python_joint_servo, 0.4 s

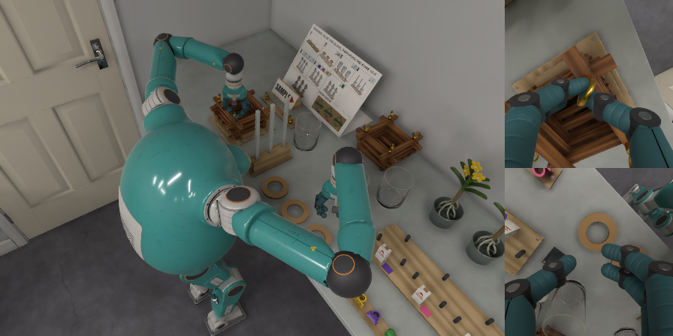R joints 95 102 -68 134 112 -89 -80, 305 -312 206, -1 -1 -100, -70 71 0, 25, tips 0 -22 146, 12 21 147, -12 20 146. L joints 61 83 -38 136 -82 96 -146, 312 266 137, -1 0 -100, -83 56 1, 2, tips 0 0 141, 12 -7 143, -12 -31 147. Torso joints 475. Base. Camera -233 -705 1178, 34 53 -78, 85 -53 1
right.servo_j([1.659, 1.782, -1.190, 2.338, 1.949, -1.561, -1.401])
right.gripper.move(0.025)
right.move_thumb(0.000, -0.022, 0.146)
right.move_index(0.012, 0.021, 0.147)
right.move_middle(-0.012, 0.020, 0.146)
left.servo_j([1.064, 1.452, -0.661, 2.381, -1.434, 1.676, -2.542])
left.gripper.move(0.002)
left.move_thumb(0.000, 0.000, 0.141)
left.move_index(0.012, -0.007, 0.143)
left.move_middle(-0.012, -0.031, 0.147)
torso.move(0.475)
base.move(0.000, 0.000, 0.000)

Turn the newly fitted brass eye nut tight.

right.servo_j([1.659, 1.782, -1.191, 2.336, 1.949, -1.561, -1.403])
right.move_thumb(0.000, -0.021, 0.146)
right.move_middle(-0.012, 0.021, 0.146)
left.servo_j([1.068, 1.437, -0.661, 2.372, -1.441, 1.687, -2.839])
left.gripper.move(0.000)
left.move_thumb(0.000, -0.015, 0.130)
left.move_index(0.012, 0.007, 0.137)
left.move_middle(-0.012, -0.032, 0.147)
